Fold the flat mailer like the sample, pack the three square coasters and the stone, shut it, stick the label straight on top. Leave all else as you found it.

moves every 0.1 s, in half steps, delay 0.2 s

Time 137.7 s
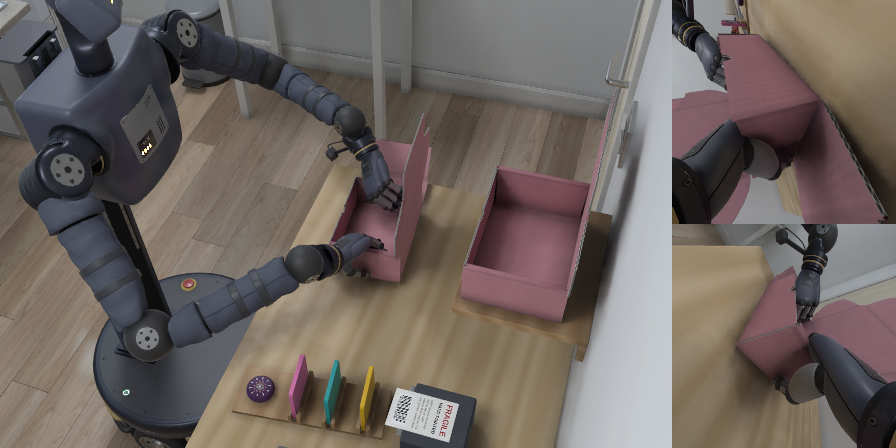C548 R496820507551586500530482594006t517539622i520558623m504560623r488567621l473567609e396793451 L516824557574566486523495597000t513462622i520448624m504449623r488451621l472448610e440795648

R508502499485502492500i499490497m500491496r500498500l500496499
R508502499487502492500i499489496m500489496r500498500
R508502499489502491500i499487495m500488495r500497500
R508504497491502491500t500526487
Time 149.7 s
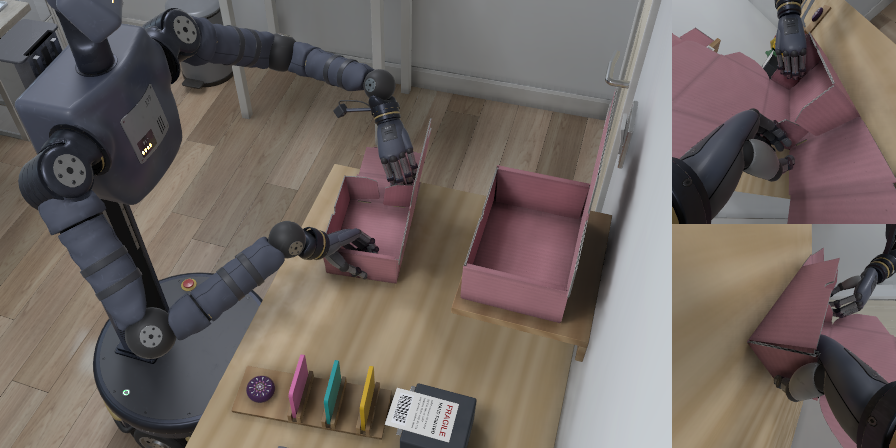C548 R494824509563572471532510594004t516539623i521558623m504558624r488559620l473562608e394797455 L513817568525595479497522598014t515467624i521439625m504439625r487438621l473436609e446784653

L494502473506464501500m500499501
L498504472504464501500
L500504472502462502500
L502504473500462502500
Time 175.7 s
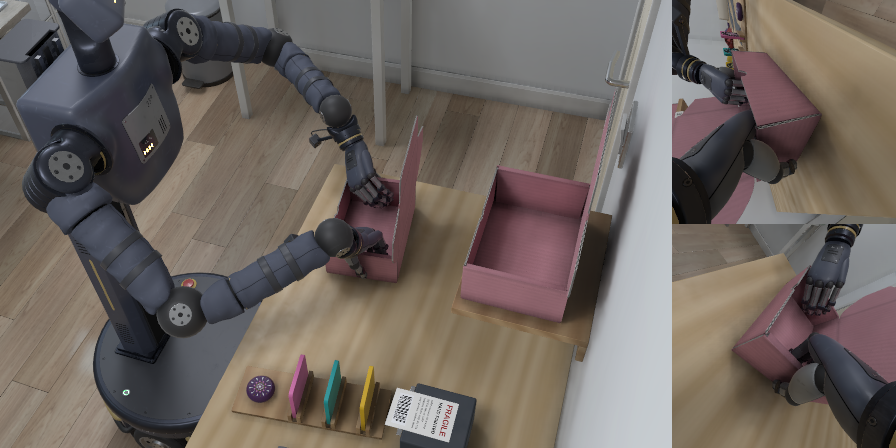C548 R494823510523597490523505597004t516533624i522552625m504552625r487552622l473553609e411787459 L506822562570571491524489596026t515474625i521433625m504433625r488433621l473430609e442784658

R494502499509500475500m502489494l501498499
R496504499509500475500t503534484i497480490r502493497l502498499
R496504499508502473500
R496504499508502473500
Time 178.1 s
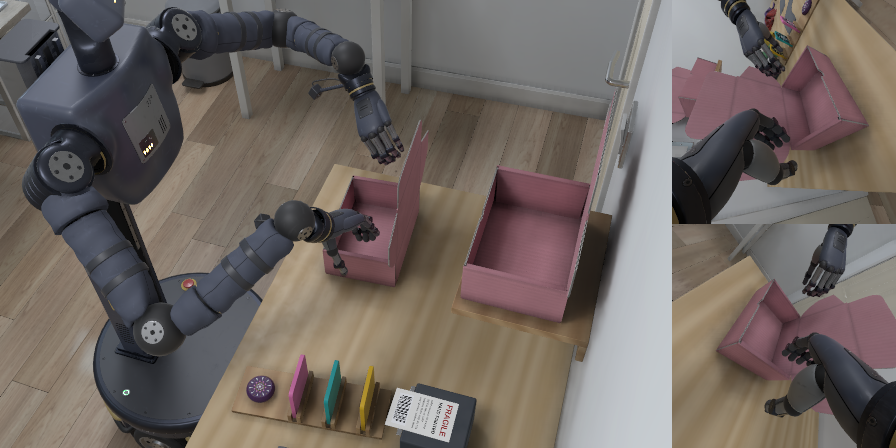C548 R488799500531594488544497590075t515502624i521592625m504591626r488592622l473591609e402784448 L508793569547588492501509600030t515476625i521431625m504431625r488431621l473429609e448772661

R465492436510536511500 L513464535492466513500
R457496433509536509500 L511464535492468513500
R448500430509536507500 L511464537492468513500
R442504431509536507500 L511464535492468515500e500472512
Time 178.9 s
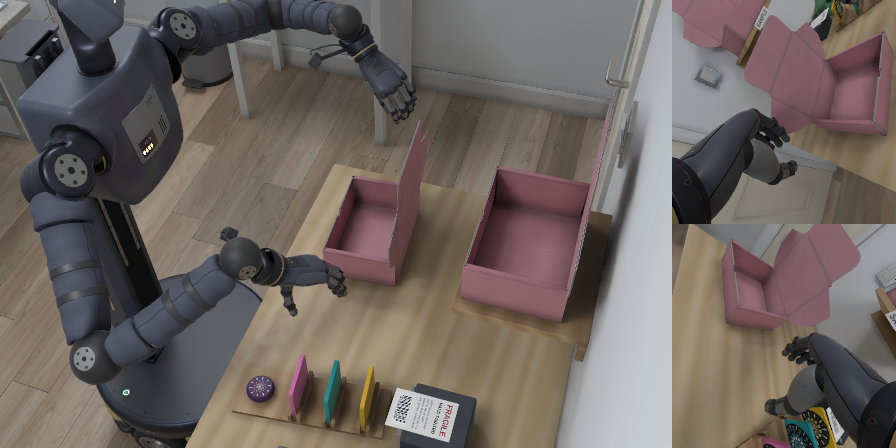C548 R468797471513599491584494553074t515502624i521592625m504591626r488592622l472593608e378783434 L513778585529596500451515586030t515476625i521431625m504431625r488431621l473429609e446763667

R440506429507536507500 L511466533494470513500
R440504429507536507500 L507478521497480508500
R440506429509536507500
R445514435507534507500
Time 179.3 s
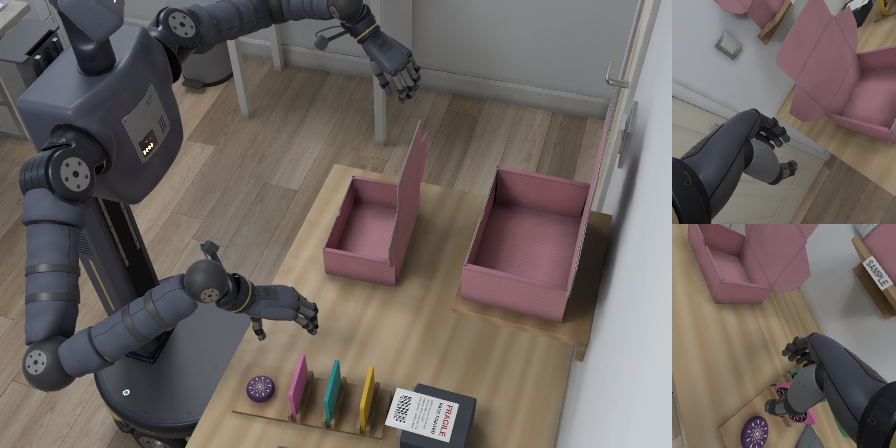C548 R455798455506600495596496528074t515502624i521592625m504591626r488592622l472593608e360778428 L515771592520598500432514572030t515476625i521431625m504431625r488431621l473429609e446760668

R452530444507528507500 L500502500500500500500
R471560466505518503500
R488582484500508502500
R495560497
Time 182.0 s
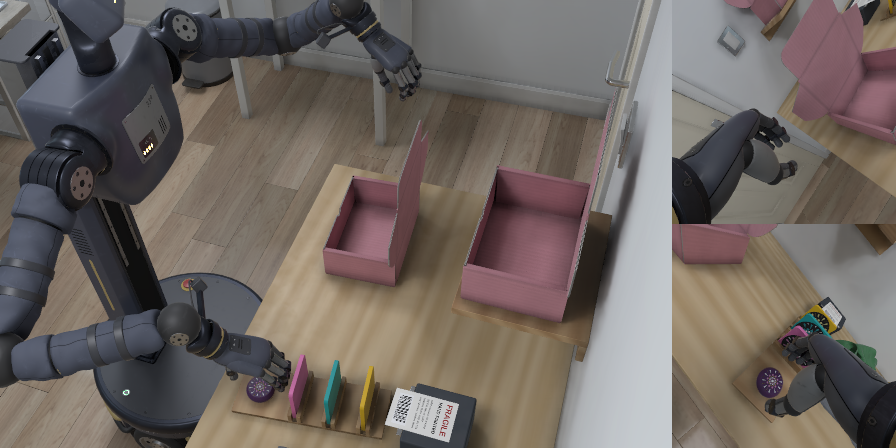C548 R443813442500600500600500503074t515502624i521592625m504591626r488592622l472593608e340771427 L515770592520598500431514571030t515476625i521431625m504431625r488431621l473429609e449775657

R500538498t500505500i500495500m500495500r499495500l500495500 L500500500
R500516500t500505500i500495500m500495500l500496500
Rt500504500i500495500m500495500r500495500l500495500
R498502500t500504500i500495500m500495500r500495500l500495500
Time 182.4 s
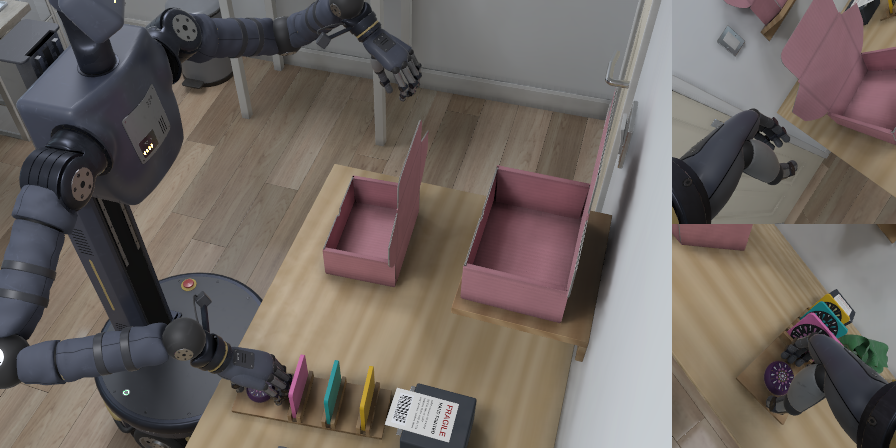C548 R443823441500600500600500503062t515508624i521585625m504585626r488586622l472582609e340776429 L515770592520598500431514571030t515476625i521431625m504431625r488431621l473429609e449775657

Rt500504500i500495500m500495500r500495500l500495500
Rt500504500i500495500m500495500r500495500l500495500
Rt500499500i500501500m500494500r500495500l500495500
Ri500501500r500495500l500495500
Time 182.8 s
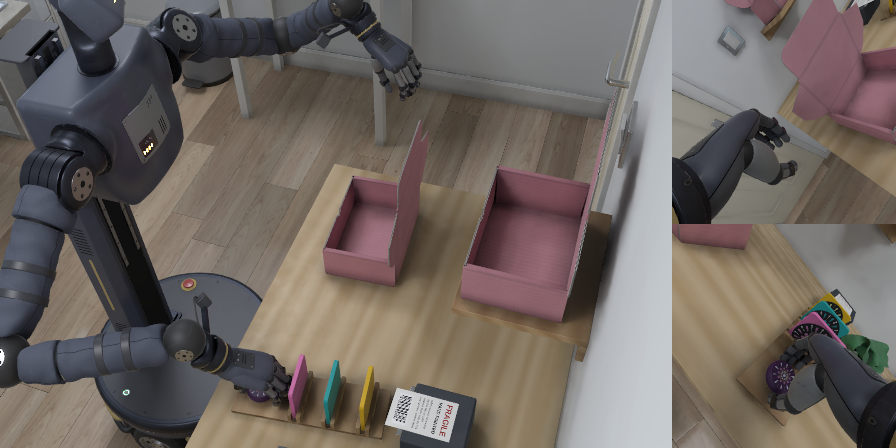C548 R443824441501600500600499503054t515512624i521579625m504581626r487580622l472576609e340776429 L515770592520598500431514571030t515476625i521431625m504431625r488431621l473429609e449775657

Rm500494500r500495500l500495500
Rt501506500i500497500m500499499r500498500l500504500
R498496500t501514499i500494500m500497499
R498458500t501520498i500491499m500496499
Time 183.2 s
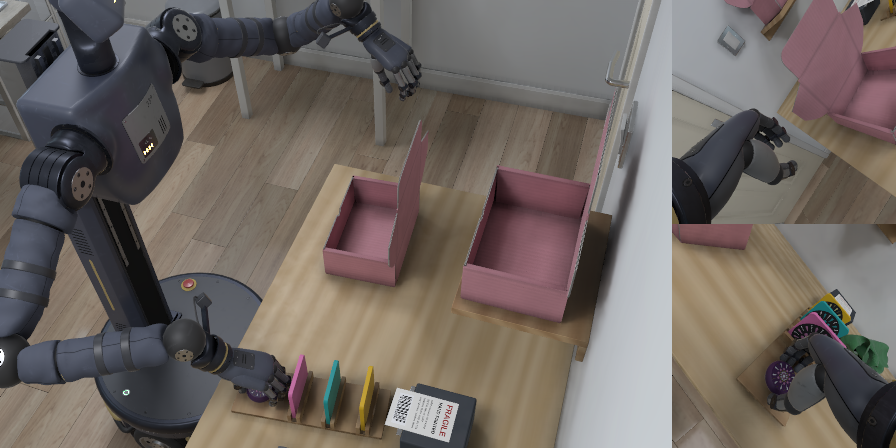C548 R443824441501600500600499503054t515510624i521580625m504579626r487574622l472570609e340776429 L515770592520598500431514571030t515476625i521431625m504431625r488431621l473429609e449775657

R502414500i500490499m500494499
R505394503t501518497i500488498m500492498r500499500l500499500
R510400511r500498500
R524424527500498500500
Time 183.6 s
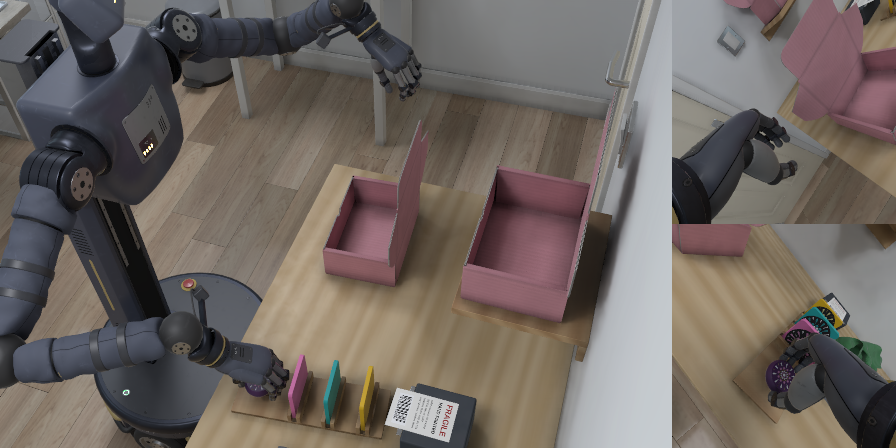C548 R443815441500600500600500503050t515514625i521579626m504579626r487573622l472575609e340772427 L515770592520598500431514571030t515476625i521431625m504431625r488431621l473429609e449775657

R538450543500494500500
R555476563500492500500
R567492576500492500500
R572498583500492500500
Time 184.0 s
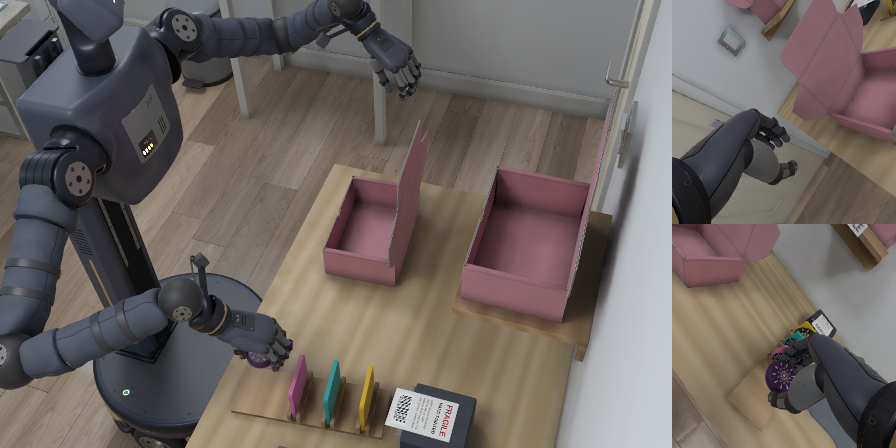C548 R447799446500600500600500505049t515514624i522578625m504578625r487571622l472574609e348771425 L515770592520598500431514571030t515476625i521431625m504431625r488431621l473429609e449775657

R572498581500492500500
R572498581500490500500
R570498581500490500500
R568500584500492498500
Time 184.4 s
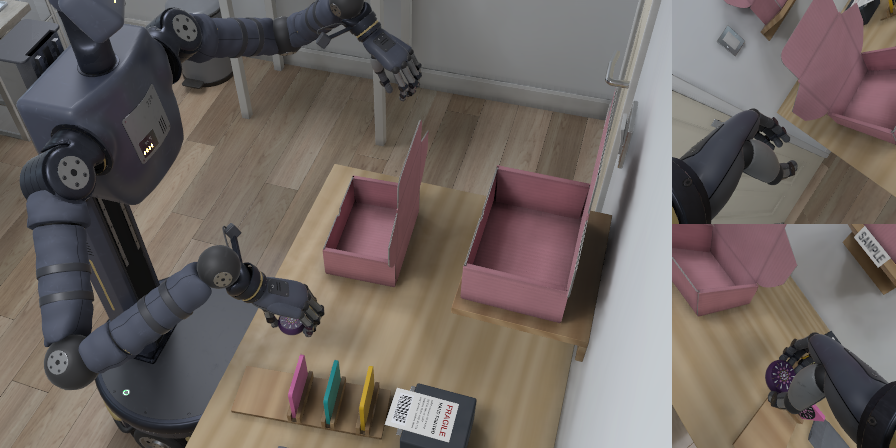C548 R462798463500600500599500511049t515514624i522578625m504578625r487571622l472574609e371781431 L515770592520598500431514571030t515476625i521431625m504431625r488431621l473429609e449775657

R564500586500492498500
R559500589502490500500
R553500592502490500500
R547500595500490498500
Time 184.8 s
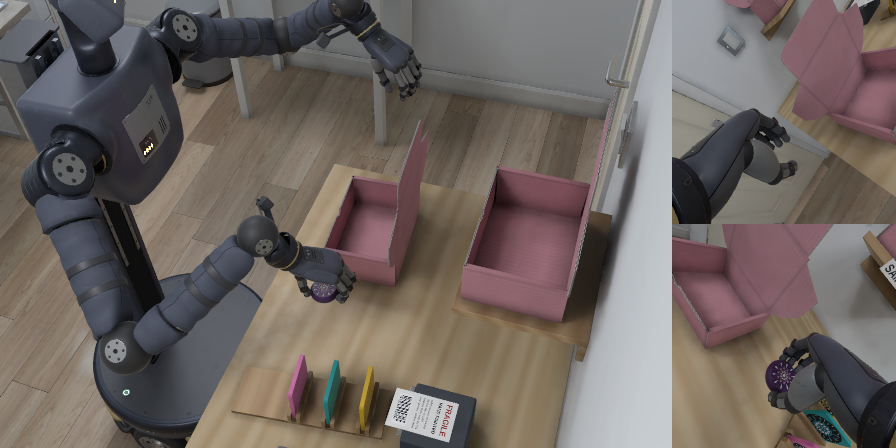C548 R477798481500600500598500518049t515514624i522578625m504578625r487571622l472574609e391785441 L515770592520598500431514571030t515476625i521431625m504431625r488431621l473429609e449775657

R541500597500490498500
R538502600500492500500
R536502600500492500500
R536502600500490498500
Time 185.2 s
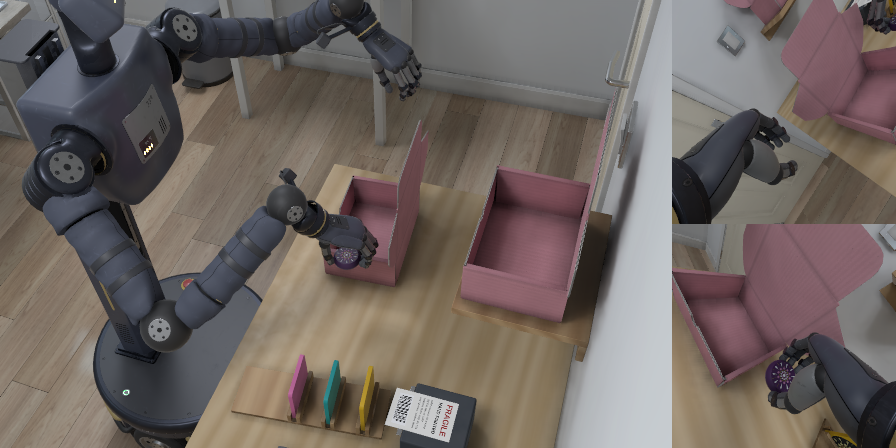C548 R487798501500600500597500525049t515514624i522578625m504578625r487571622l472574609e406786453 L515770592520598500431514571030t515476625i521431625m504431625r488431621l473429609e449775657

R536500600500490498500
R536502602502490500500
R536502602502490500500
R536502602500490498500
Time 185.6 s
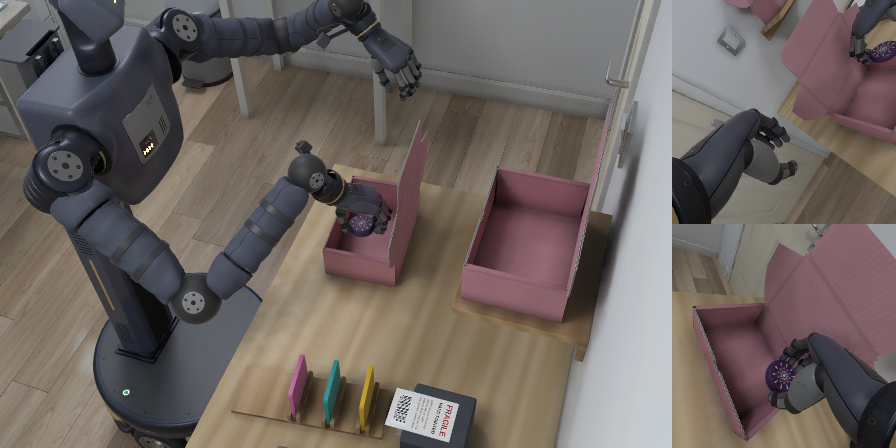C548 R495799523500600500595500532049t515514624i522578625m504578625r487571622l472574609e418785467 L515770592520598500431514571030t515476625i521431625m504431625r488431621l473429609e449775657

R533500594500490498500e539472563
R518500560e523478535
hold
R500500498
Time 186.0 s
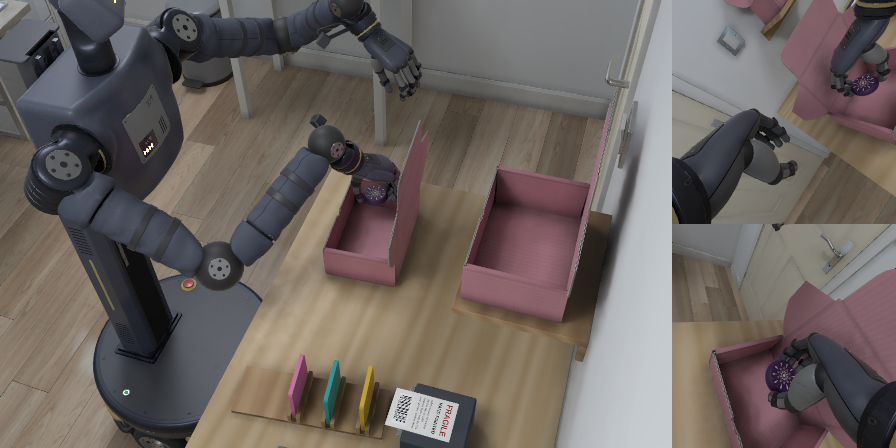C548 R502799545500600500592501539049t515514624i522578625m504578625r487571622l472574609e427781483 L515770592520598500431514571030t515476625i521431625m504431625r488431621l473429609e449775657

hold
R500506498
R500544500
R500586500
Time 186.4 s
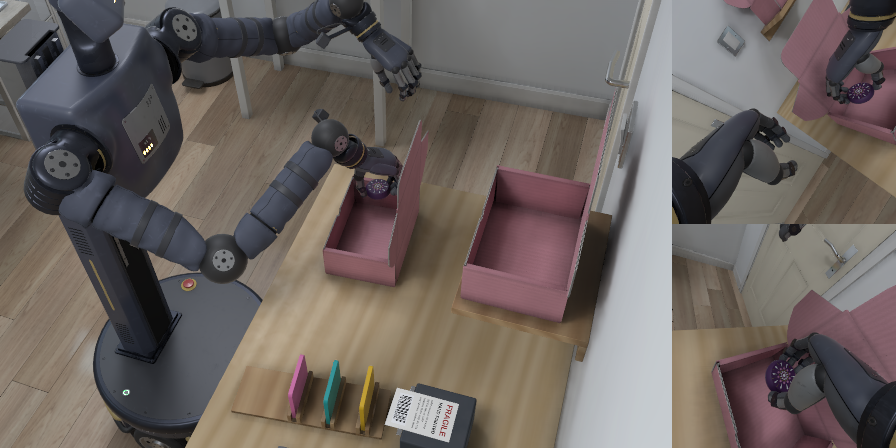C548 R503799547500600500592500539049t515514624i522578625m504578625r487571622l472574609e428780484 L515770592520598500431514571030t515476625i521431625m504431625r488431621l473429609e449775657

R498606498
R500598498
R500572498
R500544500
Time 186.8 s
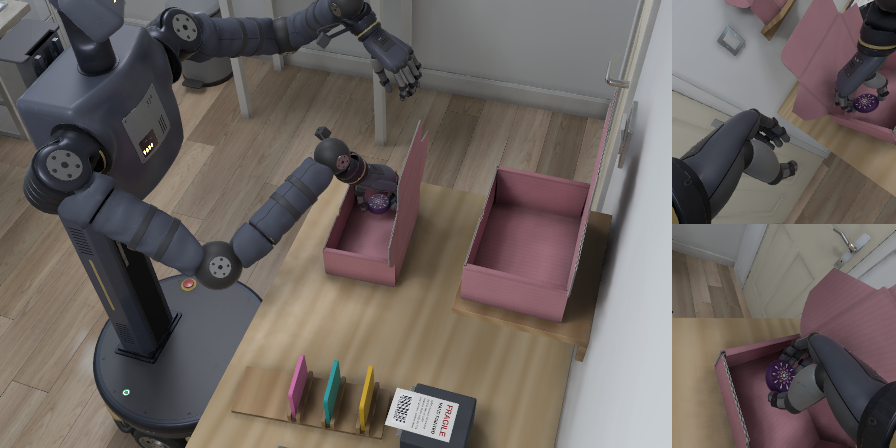C548 R503814547500600500592500539049t515514624i522578625m504578625r487571622l472574609e424786485 L515770592520598500431514571030t515476625i521431625m504431625r488431621l473429609e449775657

R500518500
R498504500
hold
hold
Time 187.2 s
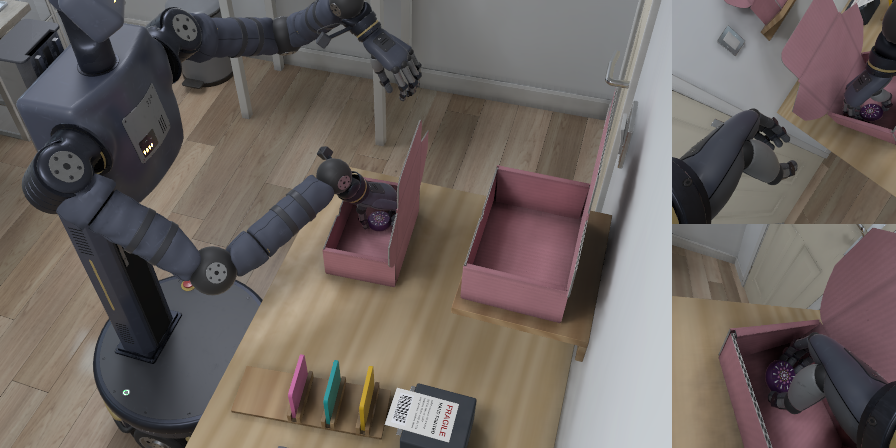C548 R503825547500600500592500539049t515514624i522578625m504578625r487571622l472574609e421790486 L515770592520598500431514571030t515476625i521431625m504431625r488431621l473429609e449775657

Rt500514498i499492499m501495499
Rt500503500i500498500m501500500
Rt500497500i500502500m500502500r500501500l500501500
Rt500496500i500503500m500503500r500503500l500503500
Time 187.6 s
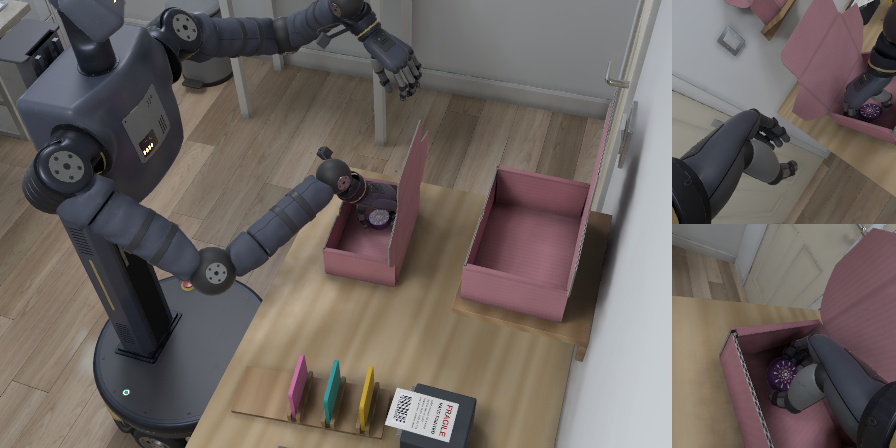C548 R503825547500600500592500539046t515516624i522577625m504577625r487571622l472574609e421790485 L515770592520598500431514571030t515476625i521431625m504431625r488431621l473429609e449775657

R500498500t500495500i500504500m499504500r500504500l500504500
R500490500t500495500i500505500m500505500r500505500l500505500
R500454500t500489500i500511500m500512500r500515500l501514499
R500414500t500483500i500518500m500519500r500520501l500520496
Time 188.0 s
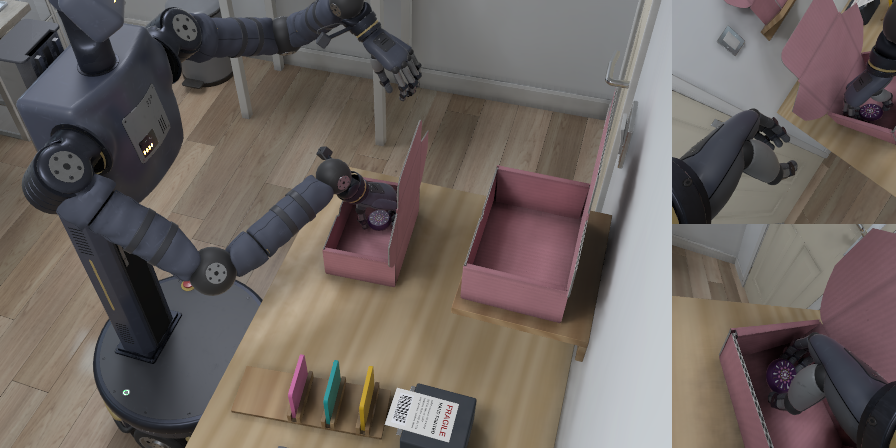C548 R503825547500600500592500539053t515512624i522580625m504580625r487574622l472576609e421790485 L515770592520598500431514571030t515476625i521431625m504431625r488431621l473429609e449775657

R498396498t501481499i499519500m500521500r500526500l500521494e529458488
R495400493502502498500t501486498m500515500r500520499
R486430474507512493500i500506499
R476462455515520490500i500503499l500503498
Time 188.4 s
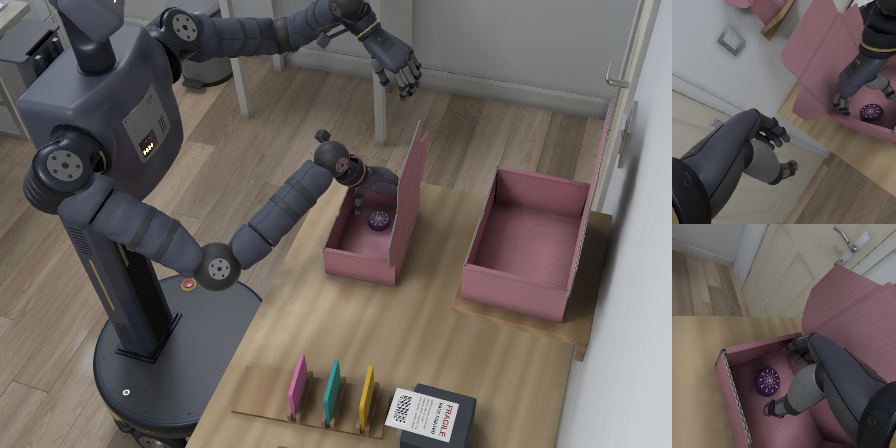C548 R503810547500600500592500539089t515495624i522599626m504599625r487595623l472597606e424785484 L515770592520598500431514571030t515476625i521431625m504431625r488431621l473429609e449775657

R468486444518524487500t500499500
R465492438518528485500l500502499
R466496440518528483500l500501500
R466496440520528483500
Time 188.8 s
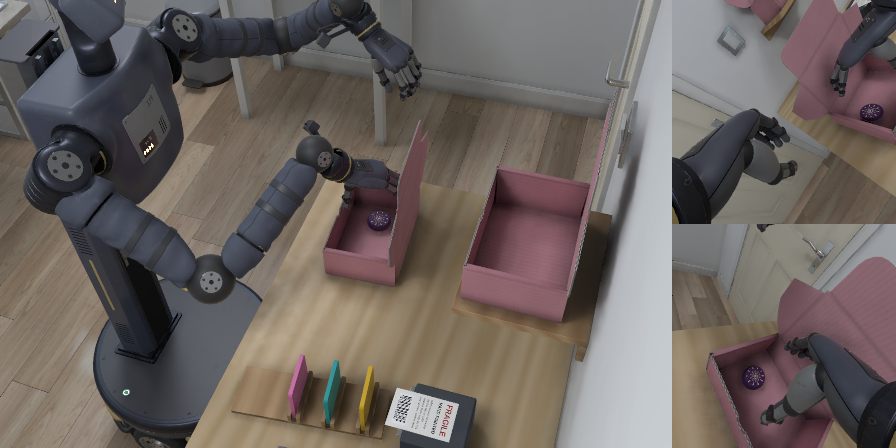C548 R499800539508599509596490527096t515488623i521605624m504606625r487607622l472603603e420787476 L515770592520598500431514571030t515476625i521431625m504431625r488431621l473429609e449775657

R466496440520528485500
R466494440518528485500
R466494440518528483500
R466496440520528483500
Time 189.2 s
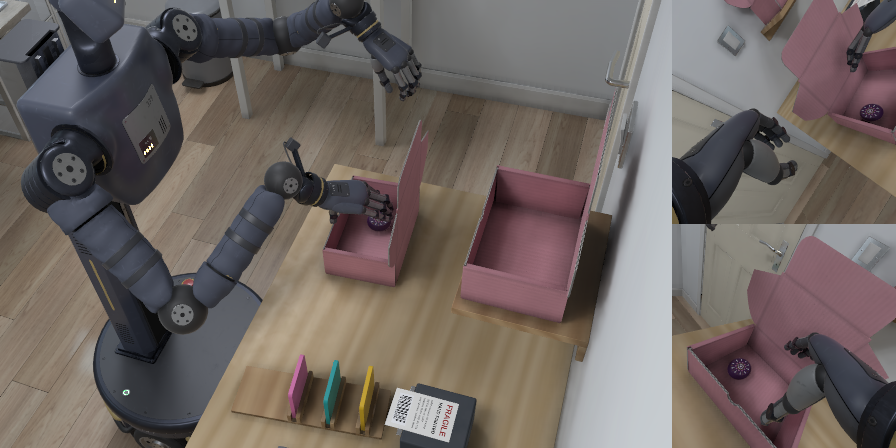C548 R492798527523595520597476504096t515488623i521606624m504606625r487607621l472604602e406797466 L515770592520598500431514571030t515476625i521431625m504431625r488431621l473429609e449775657

R466496442520528485500
R466496442518528485500
R466496442518528483500e423522486
R464498442518528483500e420520491
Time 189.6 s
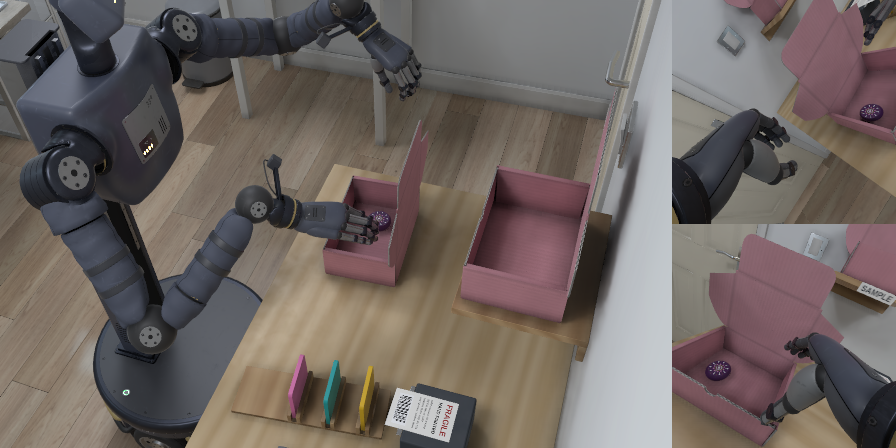C548 R485797514539588527592466480096t515488623i521606624m504606625r487607621l472604602e390804461 L515770592520598500431514571030t515476625i521431625m504431625r488431621l473429609e449775657

R464498442520528483500e421522501
R466498442520528483500e423522511
R466500442518528483500
R466502444518528485500
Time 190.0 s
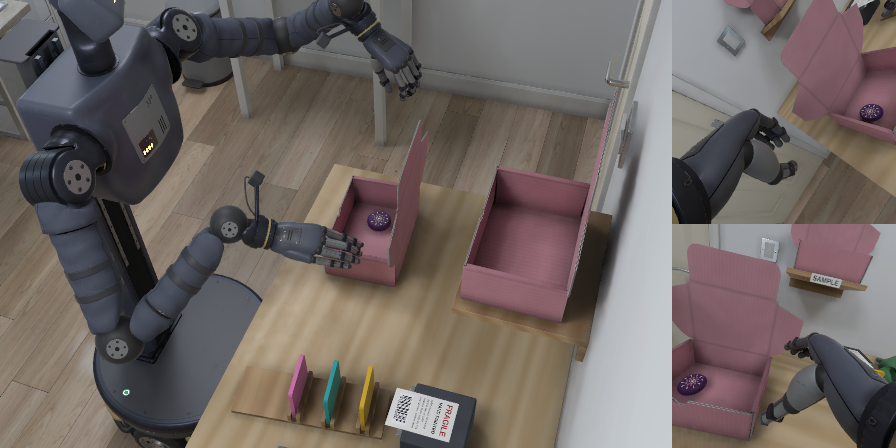C548 R478796502555578529581460456096t515488623i521606624m504606625r487607621l472604602e373809460 L515770592520598500431514571030t515476625i521431625m504431625r488431621l473429609e449775657

R466504444520528485500
R466504444520528483500
R466504444518528483500
R466504444518528483500
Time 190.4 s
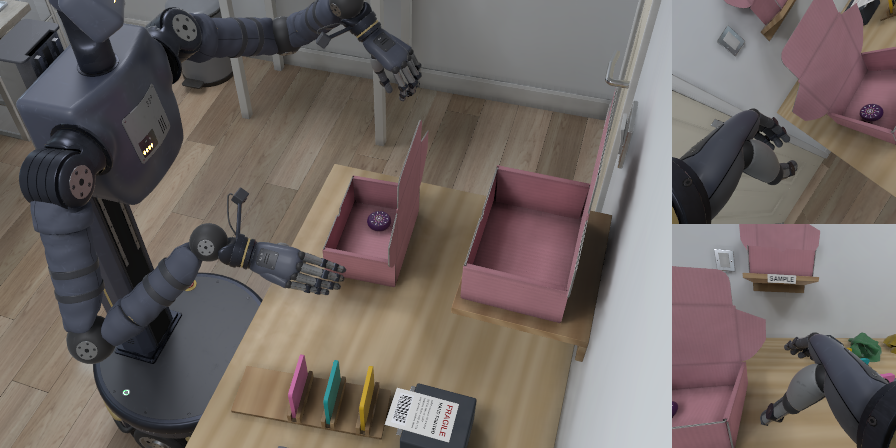C548 R472795489569567527565459435096t515488623i521606624m504606625r487607621l472604602e357813464 L515770592520598500431514571030t515476625i521431625m504431625r488431621l473429609e449775657

R468504444520528483500e448512549
R468504444520528483500e455510553
R468504444518528483500e462510560
R466504446518528483500e468510565
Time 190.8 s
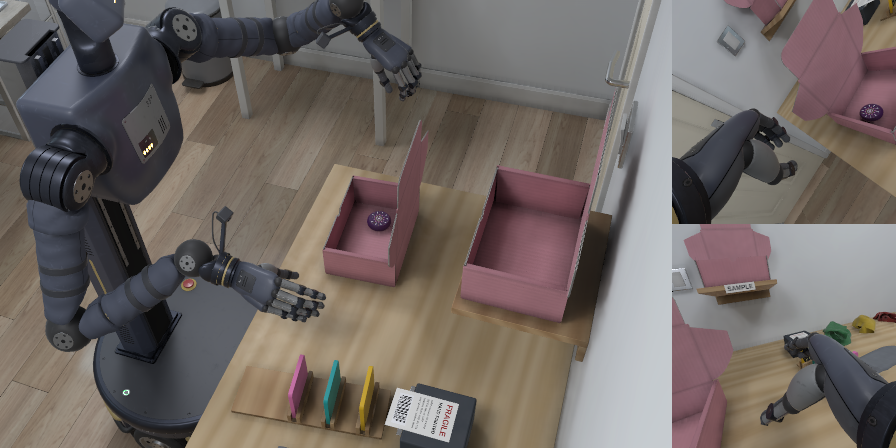C548 R465796477581554520545463419096t515488623i521606624m504606625r487607621l472604602e344816474 L515770592520598500431514571030t515476625i521431625m504431625r488431621l473429609e449775657

R466504446520530483500e477508566
R468504446520530483500e484506563
R468506444520528485500e488502542
R468506444520528485500e486498518
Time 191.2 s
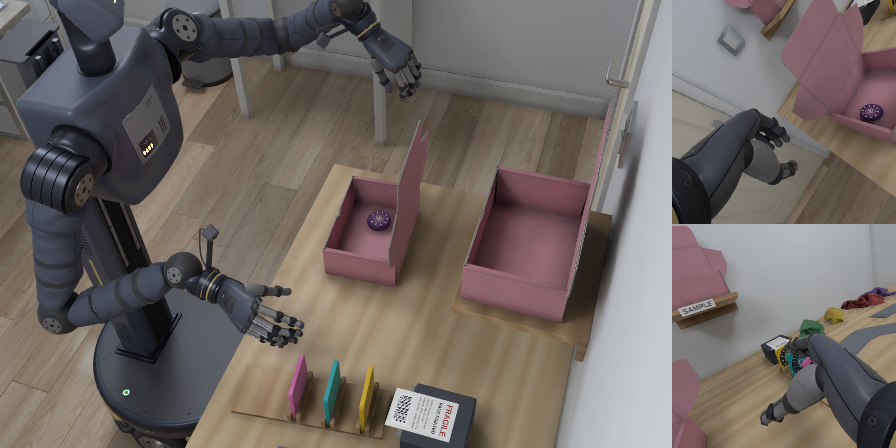C548 R459796464591541509523472407096t515488623i521606624m504606625r487607621l472604602e336818486 L515770592520598500431514571030t515476625i521431625m504431625r488431621l473429609e449775657

R468504444520528483500e488496502
R468502446518528483500e491496495
R468502446518528483500e495498491
R473508449518528485500e501500496
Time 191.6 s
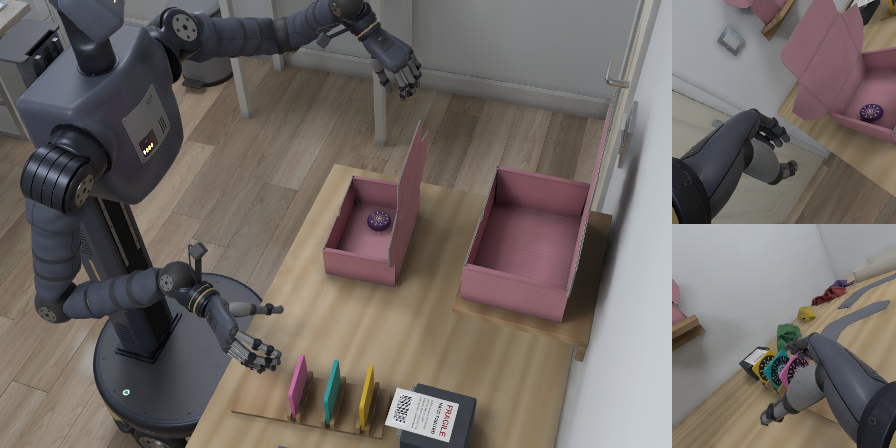C548 R452796452595530496500485401096t515488623i521606624m504606625r487607621l472604602e333817491 L515770592520598500431514571030t515476625i521431625m504431625r488431621l473429609e449775657

R495534460515520488500e507500493
R517554474507512493500e514502498
R516542486e512504502
hold
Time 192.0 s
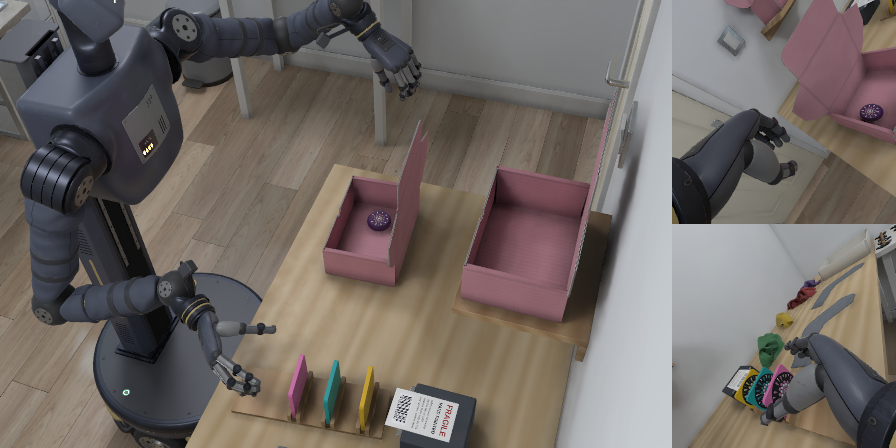C548 R447799441596522481481499402096t515488623i521606624m504606625r487607621l472604602e333817490 L515770592520598500431514571030t515476625i521431625m504431625r488431621l473429609e449775657

R500500502
hold
hold
hold
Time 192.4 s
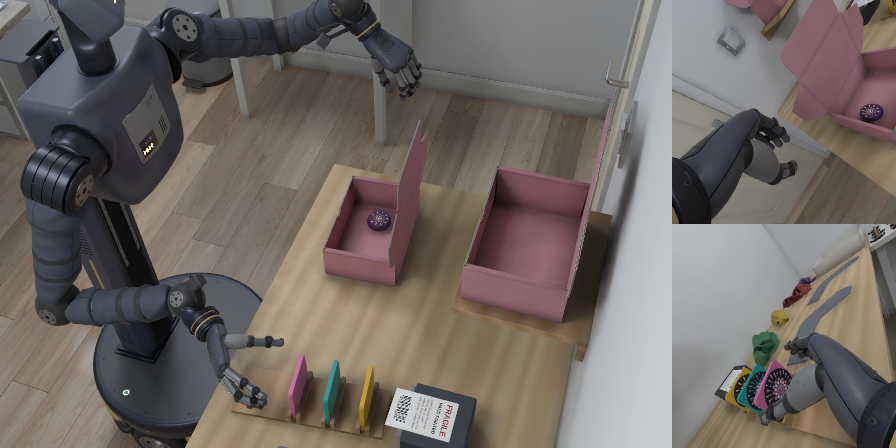C548 R450805439596521479479500402096t515488623i521606624m504606625r487607621l472604602e334818490 L515770592520598500431514571030t515476625i521431625m504431625r488431621l473429609e449775657

R500500500
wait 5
R525520495e523506493
R551538489502502500500e546510486
R557534488e549506475
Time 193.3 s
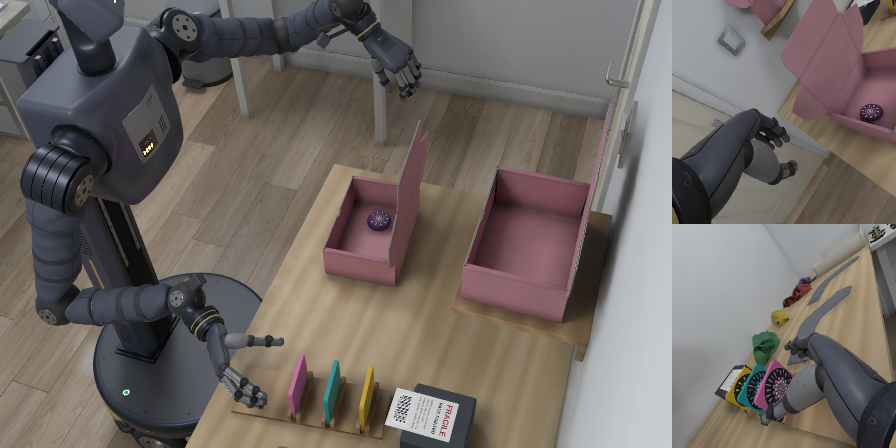C548 R450805439596521479479500402096t515488623i521606624m504606625r487607621l472604602e334818490 L515770592520598500431514571030t515476625i521431625m504431625r488431621l473429609e449775657

R545518490500500500500e539504478
R525506495e522502487
hold
hold
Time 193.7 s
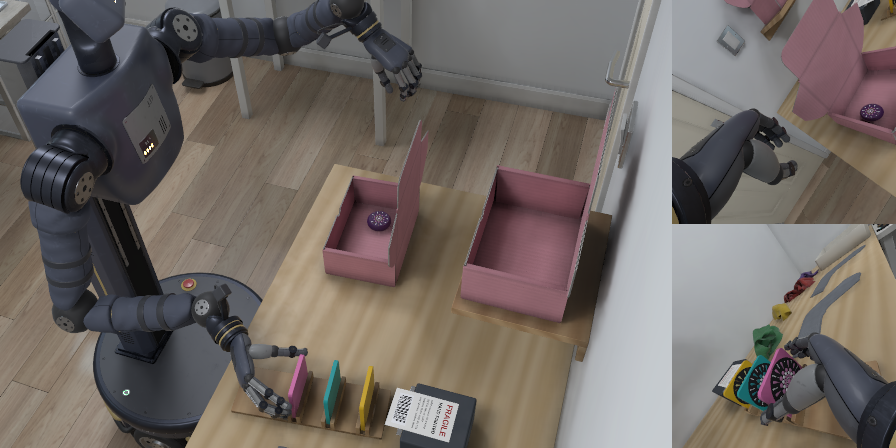C548 R461811436596521479478500402096t515488623i521606624m504606625r487607621l472604602e344819486 L515770592520598500431514571030t515476625i521431625m504431625r488431621l473429609e449775657

hold
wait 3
Rt500510501i500491501m500495500r500495500l500497502
hold
Ri500493501m500495500r500495500
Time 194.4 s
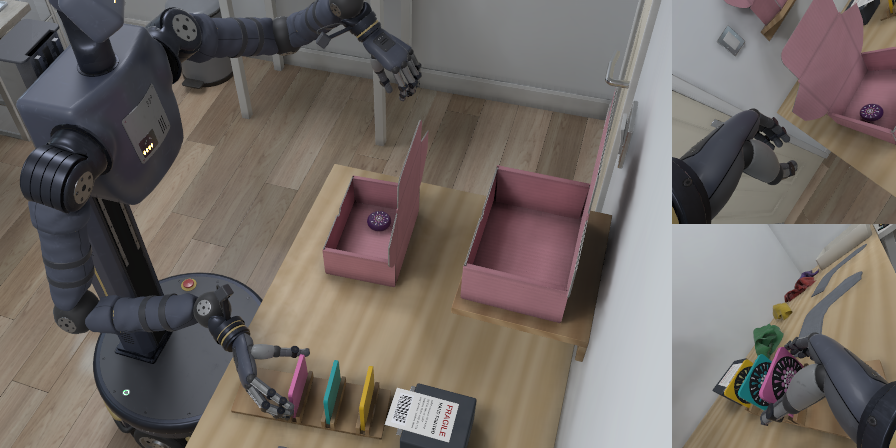C548 R461811437596521479478500402096t515488623i521605624m504606625r487607621l472604602e345819486 L515770592520598500431514571030t515476625i521431625m504431625r488431621l473429609e449775657

Rt500501500i500499500m500495500r500495500l500497502
Rm500495500r500495500l500496502
Rm500495500r500495500
Rt500504501i500498501m499500500r500494500l500497502
